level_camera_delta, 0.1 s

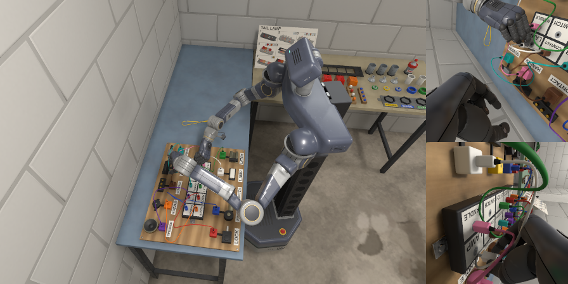R -98 1213 809, -73 66 -18, 26 3 -96, 2, tips 15 35 124, 16 59 125, 6 45 63, -10 43 56, -22 42 51. L -191 1066 671, -60 80 2, -24 -16 -96, 13, tips 15 -27 125, 15 -67 126, 6 -43 74, -10 -40 66, -21 -39 60. Base. Camera 1289, 0 79 61, 100 0 0

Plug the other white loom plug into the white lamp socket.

R506498498500500500498t501514496i502486495m500500500r500500500l501500500 L500500500500500500501t500500500i500500500m500500500r500500499l499500500 B500500500
